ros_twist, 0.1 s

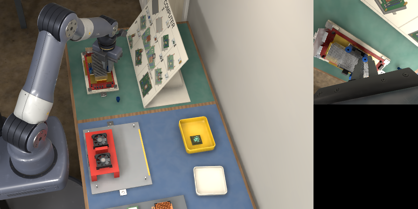R 376 369 877, 0 0 -100, 77 -64 0, 14. Base. Camera 236 -845 2269, 17 57 -80, 98 -21 6

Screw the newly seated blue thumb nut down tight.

twist: {linear: {x: 0.001, y: 0.007, z: 0.000}, angular: {x: 0.01, y: 0.04, z: -0.42}}
gripper: {position: 0.009}
cmd_vel: {linear: {x: 0.000, y: 0.000}, angular: {z: 0.00}}
